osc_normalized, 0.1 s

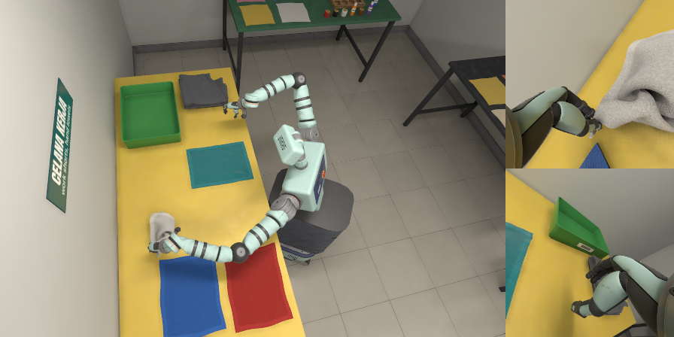R 595 -197 191, 9 -1 -100, 99 -9 9, 46, tips 13 10 104, 18 69 105, 3 69 105. L 645 611 52, 5 2 -100, -94 -34 -5, 0, tips 13 -30 105, 18 -43 106, 3 -41 105. Base. Camera 211 848 1532, 9 -49 -87, -94 -34 9

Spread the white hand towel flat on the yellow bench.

[0.000, 0.000, 0.000, 0.000, 0.000, 0.000, -0.14, 0.000, 0.000, 0.000, 0.000, 0.000, 0.000, 0.000, 0.000, 0.000, -0.003, -0.009, 0.039, 0.006, -0.008, 0.007, 1.00, 0.000, 0.000, 0.000, 0.000, 0.000, 0.000, 0.000, 0.000, 0.000, 0.000, 0.000, 0.000]
